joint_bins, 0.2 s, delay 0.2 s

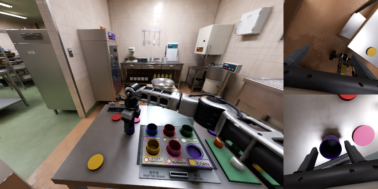R joints 85 5 -86 65 -95 83 -9, 521 34 52, 5 13 -99, 93 -37 0, 69. L joints 103 94 -72 118 -81 112 41, 307 428 219, 14 4 -99, 26 -96 -1, 110. Torso joints 377. Base. Camera 132 -6 431, 89 -6 -45, -7 -100 0

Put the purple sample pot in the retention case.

128 128 128 128 128 128 128 160 128 128 128 128 128 128 128 255 128 128 128 128
